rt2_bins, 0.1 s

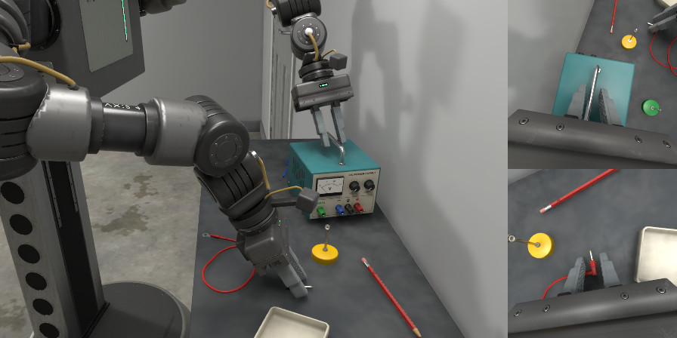R 586 -388 15, 50 5 -86, 10 -99 0, 26. L 630 -104 141, 31 -41 -86, -92 -35 -17, 23. Base. Camera 596 -909 455, -14 89 -43, 99 16 1

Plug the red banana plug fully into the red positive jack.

0 128 128 128 128 128 128 249 128 128 128 128 128 128 252 128 128 128
